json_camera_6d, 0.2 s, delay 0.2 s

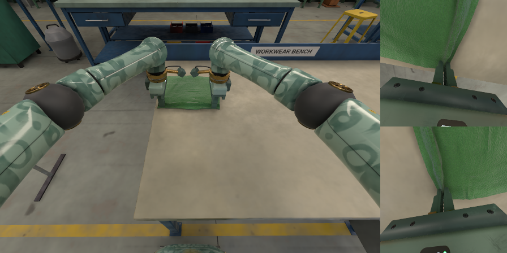R 97 -92 623, -1 62 79, 0 -79 62, 4. L -115 -96 627, -2 61 79, -1 79 -61, 4. Base. Head 0 52. Camera 1266, 0 -62 -78
{"right": {"position": [0.097, -0.092, 0.623], "rotation": [-1.000, -0.004, -0.008, -0.002, -0.787, 0.617], "gripper": 0.004}, "left": {"position": [-0.115, -0.096, 0.627], "rotation": [1.000, 0.021, 0.006, -0.013, 0.789, -0.615], "gripper": 0.004}, "base": [0.000, 0.000, 0.000], "head": [-0.001, 0.899]}

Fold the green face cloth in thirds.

{"right": {"position": [0.098, -0.097, 0.617], "rotation": [-1.000, -0.002, -0.006, -0.001, -0.786, 0.618], "gripper": 0.000}, "left": {"position": [-0.115, -0.101, 0.620], "rotation": [1.000, 0.019, 0.018, -0.004, 0.783, -0.621], "gripper": 0.000}, "base": [0.000, 0.000, 0.000], "head": [-0.001, 0.899]}
